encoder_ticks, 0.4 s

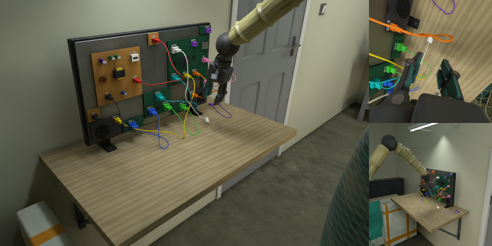R joints 148 5 11 101 -25 -34 102, 816 -176 164, 30 -3 -95, -93 -21 -28, 47. Torso joints 550. Camera 14 575 589, 71 -54 -45, -60 -80 1
3737,2106,2169,3197,1769,1666,3206,47,550

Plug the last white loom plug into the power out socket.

3669,1953,2032,3256,1830,2043,3454,47,550
